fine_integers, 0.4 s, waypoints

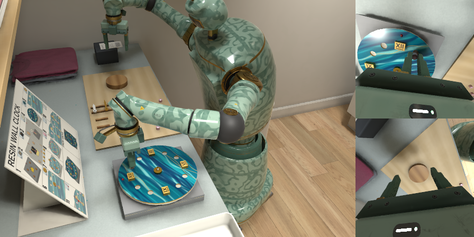R 502 -320 163, 1 0 -100, -92 40 -1, 80. L 578 347 82, -2 1 -100, 0 -100 -1, 14. Base. Camera 676 1110 820, -25 -76 -60, -95 31 1
50246,-32035,16334,-17165,26201,-87,8000,57762,34690,8190,-31345,48,244,1448,0,0,0

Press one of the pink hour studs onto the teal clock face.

50237,-32069,16333,-17166,26202,-85,8000,57710,34602,7674,-31334,42,200,790,3,-14,-4
